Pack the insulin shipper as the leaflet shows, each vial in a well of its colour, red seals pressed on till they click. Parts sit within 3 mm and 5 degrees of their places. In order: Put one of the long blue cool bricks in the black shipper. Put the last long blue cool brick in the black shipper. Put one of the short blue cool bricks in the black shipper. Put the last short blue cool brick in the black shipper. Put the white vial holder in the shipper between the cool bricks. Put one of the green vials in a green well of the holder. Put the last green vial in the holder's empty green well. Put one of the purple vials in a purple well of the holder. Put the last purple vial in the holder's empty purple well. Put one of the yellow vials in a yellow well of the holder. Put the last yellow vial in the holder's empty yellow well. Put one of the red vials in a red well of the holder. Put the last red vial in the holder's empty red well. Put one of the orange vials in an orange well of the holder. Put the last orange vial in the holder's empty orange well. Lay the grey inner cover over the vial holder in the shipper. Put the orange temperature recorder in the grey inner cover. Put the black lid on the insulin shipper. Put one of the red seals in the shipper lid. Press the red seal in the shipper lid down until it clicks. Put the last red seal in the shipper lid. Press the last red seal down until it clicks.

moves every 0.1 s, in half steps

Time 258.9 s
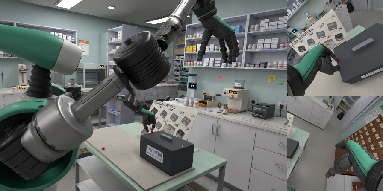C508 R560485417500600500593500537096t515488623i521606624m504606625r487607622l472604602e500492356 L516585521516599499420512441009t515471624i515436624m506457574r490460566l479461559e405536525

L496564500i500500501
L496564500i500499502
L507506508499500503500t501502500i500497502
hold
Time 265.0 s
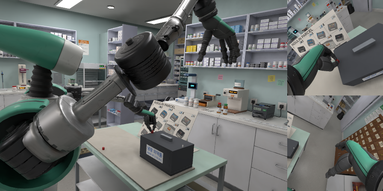C508 R561486418500600500593500537096t515488623i521606624m504606625r487607622l472604602e500492356 L517586522517599500421513441000t516455623i515434626m506456566r490458559l478460554e405537525

L497494499
hold
L499498498
hold
hold
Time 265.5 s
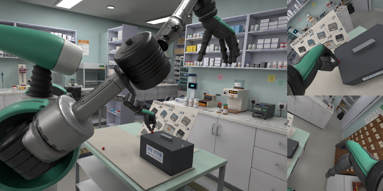C508 R561486418500600500593500537096t515488623i521606624m504606625r487607622l472604602e500492356 L517585522517599500421513441000t516455623i516438625m506456566r490458559l478460554e404537525

hold
hold
L499496498
hold
L500496500
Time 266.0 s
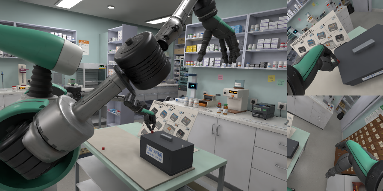C508 R561486418500600500593500537096t515488623i521606624m504606625r487607622l472604602e500492356 L517584522517599499420513441000t516455623i516440624m506456566r490458559l478460554e405537525

hold
Lt499504501i499498501m500501508r500502507l501501506
Lt500501501i500500501
Li500501501r500501506
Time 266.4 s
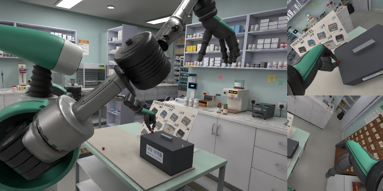C508 R561486418500600500593500537096t515488623i521606624m504606625r487607622l472604602e500492356 L517584522517599499420513441000t515457624i516439625m507457573r490460565l479461559e405537525

Lt500499501i500504500l500500501
Li500504500
Lt500511500i500498500
Lt500514500i499493500
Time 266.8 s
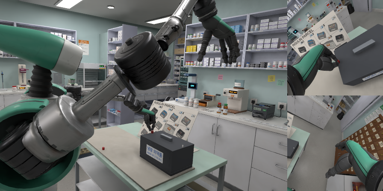C508 R561486418500600500593500537096t515488623i521606624m504606625r487607622l472604602e500492356 L517584522517599500420513441000t515461624i516441625m506457574r490460566l479461560e405537525

L500502500t500513500
hold
hold
hold
hold
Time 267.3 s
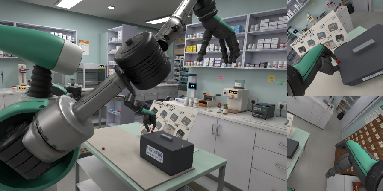C508 R561486418500600500593500537096t515488623i521606624m504606625r487607622l472604602e500492356 L517584522517599500420513441009t515471624i515436625m507457574r490460566l479461560e405537525

L507498506500500511500
L514498510498500522500
L515508507498500524500
L510520503501500519500
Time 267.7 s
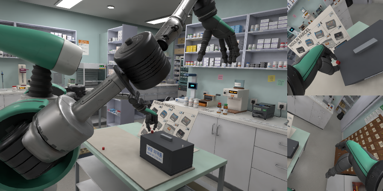C508 R561486418500600500593500537096t515488623i521606624m504606625r487607622l472604602e500492356 L519585524504600499419503441010t515471624i515436625m507457574r490460566l479461560e412536524

L504516499502500512500
hold
hold
L498498501
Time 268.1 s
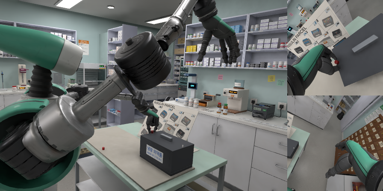C508 R561486418500600500593500537096t515488623i521606624m504606625r487607622l472604602e500492356 L519587523499600500419499441010t515471624i515436625m507457574r490460566l479461560e415535524

hold
hold
L501500502
hold
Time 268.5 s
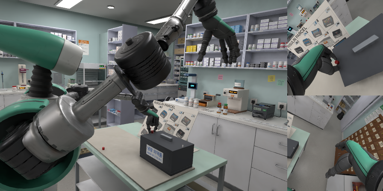C508 R561486418500600500593500537096t515488623i521606624m504606625r487607622l472604602e500492356 L519587524499600500419499441010t515471624i515436625m507457574r490460566l479461560e414535524

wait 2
Lt500495500i501505500
hold
Lt500495500
Lt500495500i499500500
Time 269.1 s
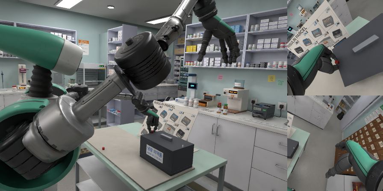C508 R561486418500600500593500537096t515488623i521606624m504606625r487607622l472604602e500492356 L519587524499600500419499441004t515467624i516439626m507457574r490460566l479461560e414535524

Lt500499500i500502500
Lt500495498i501507498m500500499r500500498l500500499
Lm500500497r500500497l500500497
Lt500494498i501508498
L500498500m500500497r500500497
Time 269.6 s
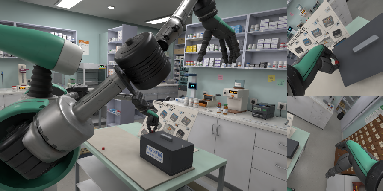C508 R561486418500600500593500537096t515488623i521606624m504606625r487607622l472604602e500492356 L519587524499600500419499441002t515466624i516440625m507457572r490460564l478461557e415535524

L499492498m500500497r500500497l501499498
L497492499m500500497l501499498
Lm500500497r500499498l500499498
L500494500
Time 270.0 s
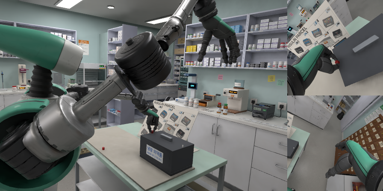C508 R561486418500600500593500537096t515488623i521606624m504606625r487607622l472604602e500492356 L519587524499600500419499441002t515466624i516440626m507456568r490460560l479459555e414535524

hold
Lm500499499r500499499l500500499
Lt500497499i500504499m500500499
Lt500499500i500499500m500500501r500500501l500500501
L499498498t500501500m500501501r500501501l500500501
Lt500502500i500498500
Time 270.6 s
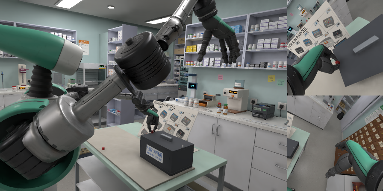C508 R561486418500600500593500537096t515488623i521606624m504606625r487607622l472604602e500492356 L519586524499600500419499441004t515467624i515439626m507456568r490459560l478459555e414535524

Lt500502500i500498500
Lt500503500i499497500
Li499497500
L498500501t500502500m500500502r500500502l500500501
